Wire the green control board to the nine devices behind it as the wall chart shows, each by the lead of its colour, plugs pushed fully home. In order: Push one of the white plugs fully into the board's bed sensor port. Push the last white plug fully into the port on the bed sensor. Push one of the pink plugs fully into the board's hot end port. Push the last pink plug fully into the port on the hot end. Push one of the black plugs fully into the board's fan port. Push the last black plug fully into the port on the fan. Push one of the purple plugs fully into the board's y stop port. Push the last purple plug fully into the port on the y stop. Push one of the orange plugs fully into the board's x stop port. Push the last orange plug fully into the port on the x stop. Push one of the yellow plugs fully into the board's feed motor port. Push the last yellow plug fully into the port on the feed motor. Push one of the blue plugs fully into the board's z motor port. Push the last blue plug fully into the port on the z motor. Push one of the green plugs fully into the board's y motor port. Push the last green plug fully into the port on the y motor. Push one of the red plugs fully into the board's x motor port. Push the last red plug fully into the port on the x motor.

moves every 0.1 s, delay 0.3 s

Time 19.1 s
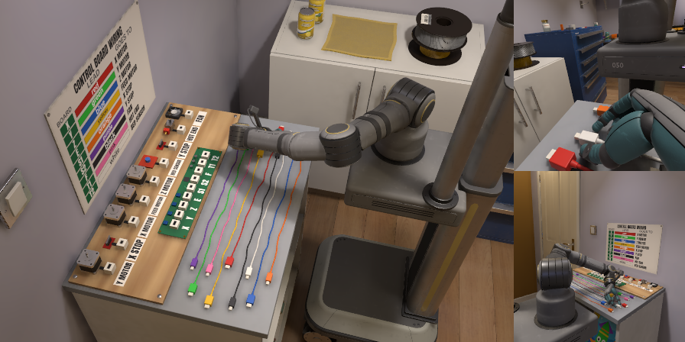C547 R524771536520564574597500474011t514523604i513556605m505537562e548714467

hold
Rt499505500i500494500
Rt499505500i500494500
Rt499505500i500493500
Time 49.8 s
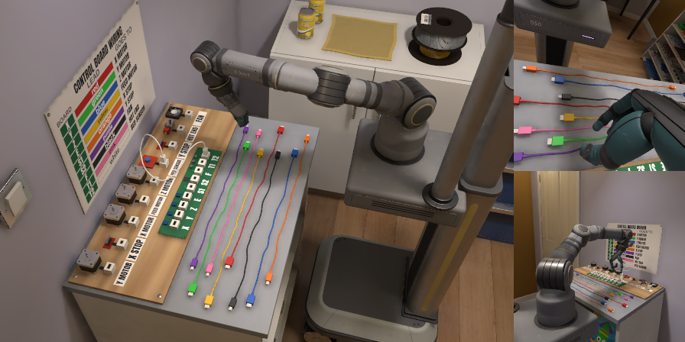C547 R490739521503592540565528429012t512523604i513557605m505537562e541689490

R528518518512483481500
R520527517512483481500e498529481
R509534514513483481500
R500539510513484481500
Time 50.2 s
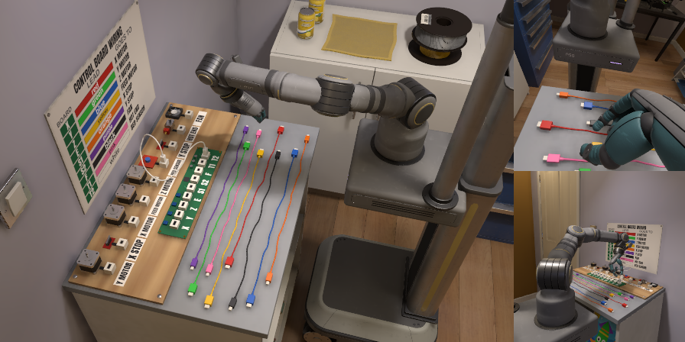C547 R501742527512584553581522445012t512523604i513557605m505537562e543691483

R493541507512484481500
R490541506511485482500
R490539506509487486500
R491535505506491491500
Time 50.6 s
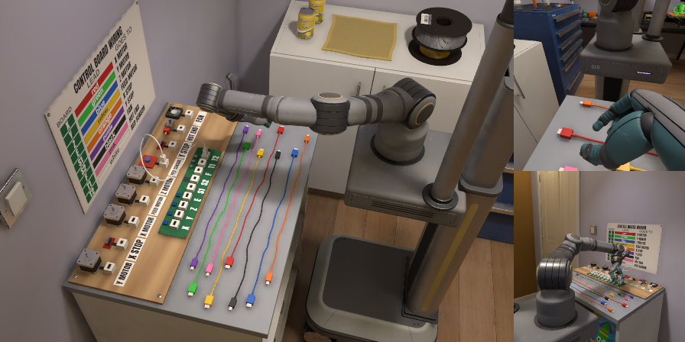C547 R503752531518573566592510463012t512523604i513557605m505537562e540704481

R494525504
hold
R499505501500499499500
hold
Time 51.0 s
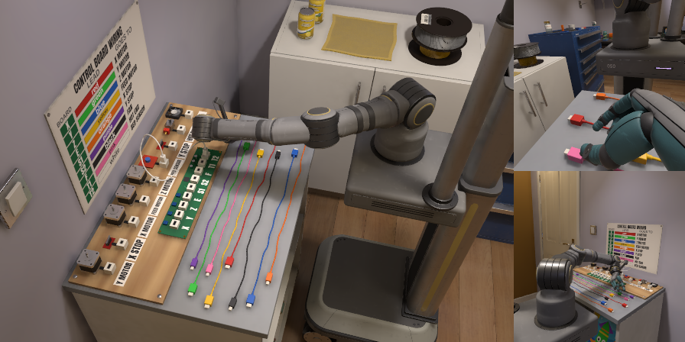C547 R500763533519565574597500474012t512523604i513557605m505537562e538715484

R500500501
hold
hold
hold
hold
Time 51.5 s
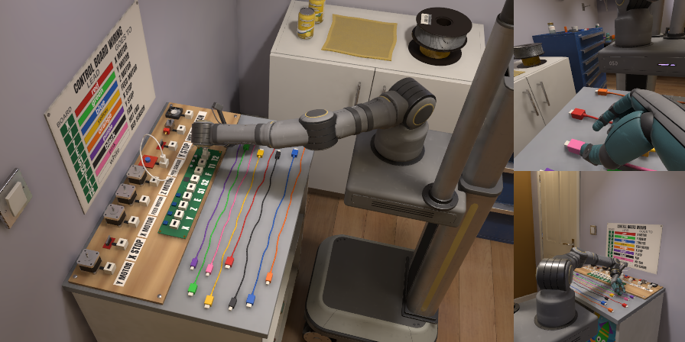C547 R499765533519564574597500475012t512523604i513557605m505537562e537716485

R502505508
R503510515501500501500
R504517517
R503521515
R502517509
hold
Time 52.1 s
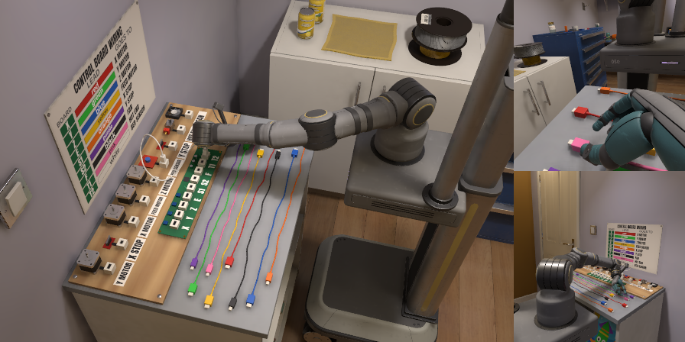C547 R500768536519564575597500475012t512523604i513557605m505537562e537718485

hold
Rt500501501i500497500
Rt500503501i500495500
Rt500504500
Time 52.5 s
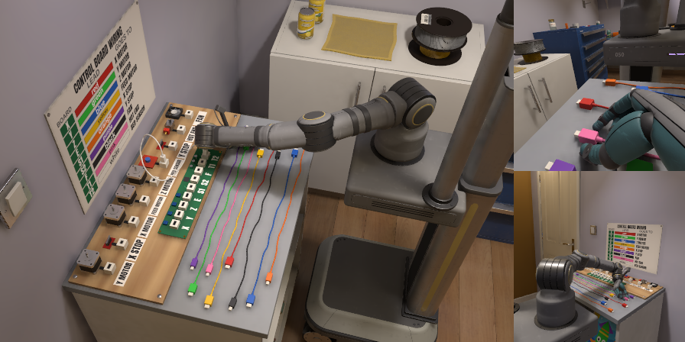C547 R500771538519564575597501475012t513523604i513557605m505537562e537720486

Rt499505500i500494500
Rt499506500i500494500
Ri500494500
Rt499505500i500493500
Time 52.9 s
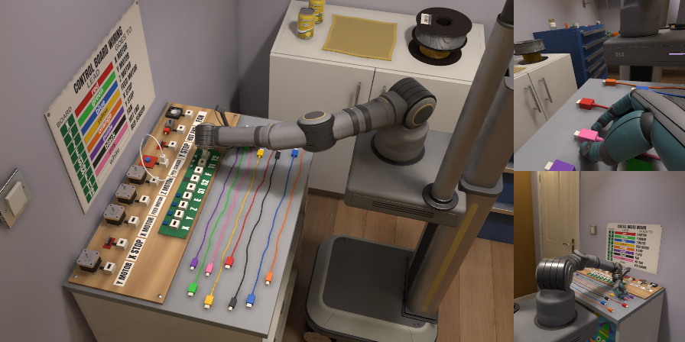C547 R501771538519564575597501475006t513526605i513552606m505537562e537720486

Rt500504498i501494498
Rt500508497i501491496m500500498
Rt500512495i502487494m500500497
Ri502488495
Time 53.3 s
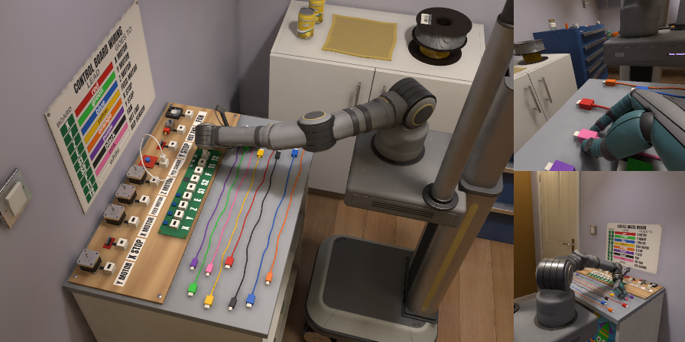C547 R501771538519564575597501475003t513528605i513550607m505537562e537720486

Rm500500497
Ri502489496
hold
Rm500500497
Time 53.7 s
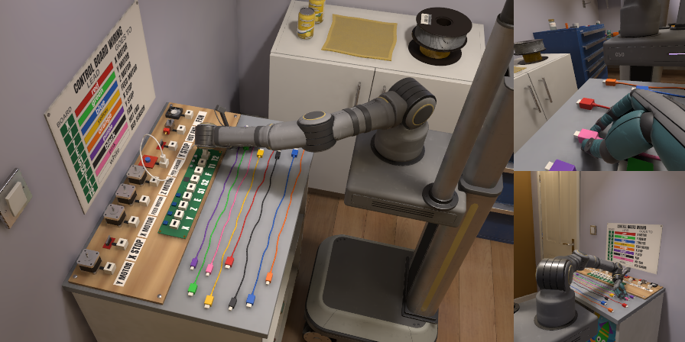C547 R501771538519564575597501475002t514528604i514549605m505537559e537720486

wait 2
R499486501499501501500m500500498
R498472500498503503500
R497463499495507508500t500510497i501490497m500500498
R496463498492510512500t501507498i501494498
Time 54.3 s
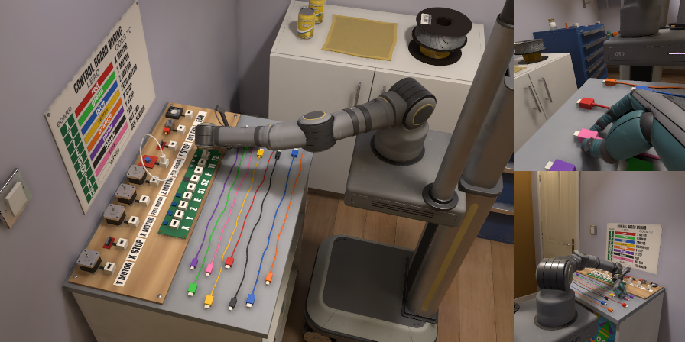C547 R501771538519564575597501475002t514528604i514549605m505537556e537719486

R495466497490513516500t501506499
R494467496489514517500i501494498m500500501
R493468496489515517500m500500502
R493468495489515517500
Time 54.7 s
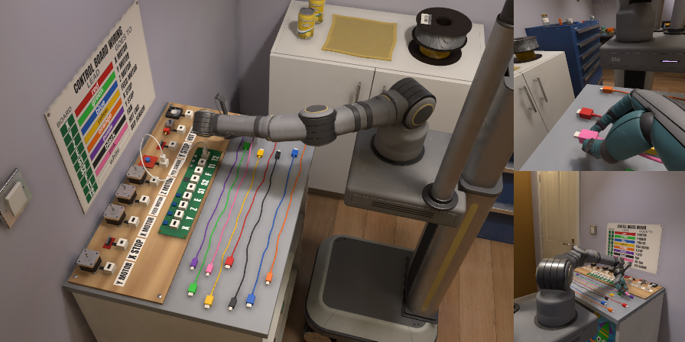C547 R499761537518569570594507468002t513529604i513550606m505537554e537710486

R492469495489515518500
R491470494489515518500
R489471492489515518500
R488473491488515518500
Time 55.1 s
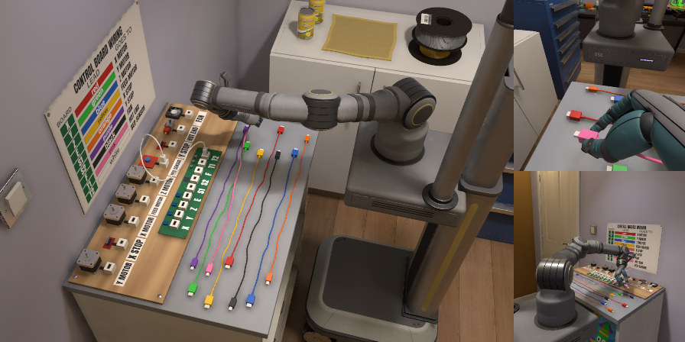C547 R497751535513581557584521450003t513528605i513550606m505537555e538700489

R486476489488515518500
R484479487488515518500
R481483485489515518500
R479487483489515518500
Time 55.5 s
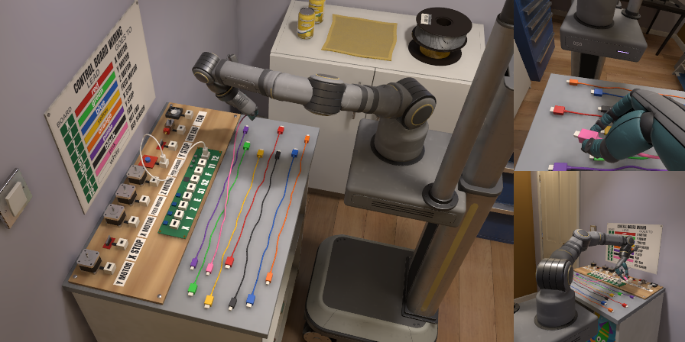C547 R493743531505589545569530434003t513528605i513550606m505537556e540691492

R479491482489515517500
R478494482489515518500
R478497482488515518500
R478498482488515518500t501507498i501493498
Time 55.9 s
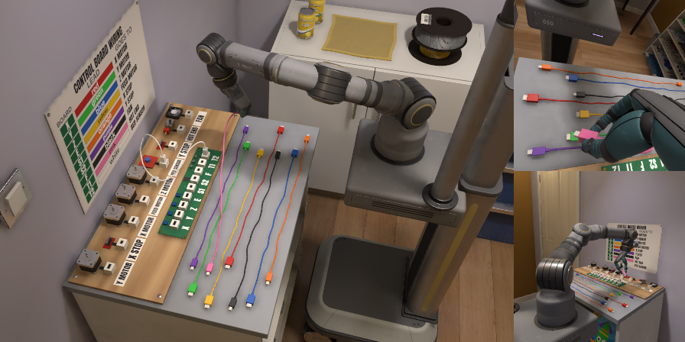C547 R487738527495593536554533422003t513528605i513550606m505537556e542686493

R478499481488515518500
R478499481489514518500t501506498i501494498
R479500481489515518500t501507498i501493498
R478500481489515518500
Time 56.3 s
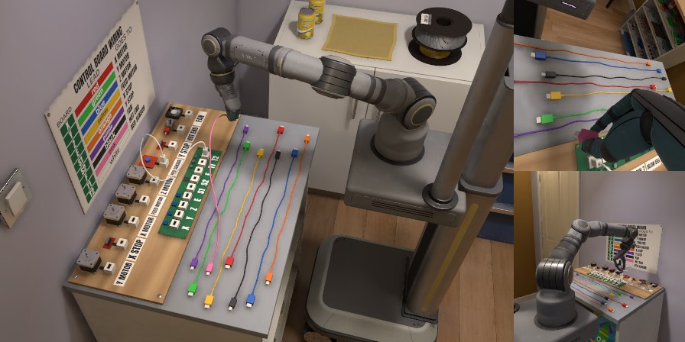C547 R480738520482595526534531411003t513528605i513550606m505537556e545682493

R479501481489515518500t501508498i501492498
R479503481489515518500t501509497i501491497m500500499
R480507482489515518500t501510497i501490497m500500498
R481511483489515518500t501511496i502489496
